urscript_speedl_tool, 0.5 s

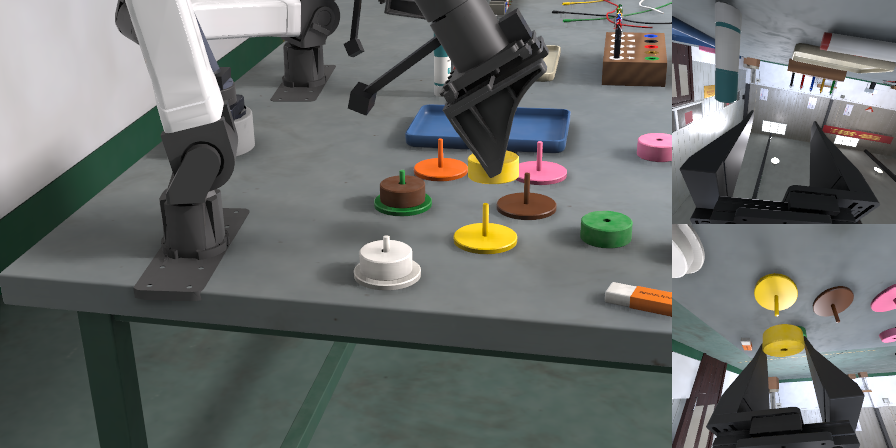R 137 355 944, 50 85 -16, 21 6 98, 49. L 137 335 1529, 93 22 -31, 32 -2 95, 75. Camera 443, -2 41 91, 100 5 0

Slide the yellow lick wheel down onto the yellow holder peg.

speedl(in_tool([0.025, -0.014, 0.029, -0.05, 0.00, 0.00]), a=5) # right
rq_move(105) # right
speedl(in_tool([0.000, 0.000, 0.000, 0.00, 0.00, 0.00]), a=5) # left
rq_move(0) # left
